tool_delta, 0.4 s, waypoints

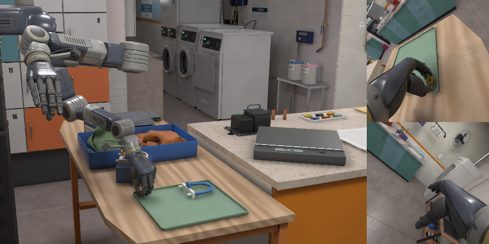R -316 275 1108, 11 94 -32, 41 -34 -85, 96, tips 15 -12 123, 21 106 124, 4 106 125, -13 107 122, -28 104 102. L -147 675 1565, 0 100 1, -73 -1 69, 19, tips 15 -30 124, 25 -64 126, 7 -63 125, -10 -40 63, -21 -39 57. Base. Camera 699, 0 26 97, 100 -1 0

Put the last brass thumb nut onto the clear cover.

R500499499 L499501462500500499485t501488497i499508498m500506498r500500496l501500498 B500499500
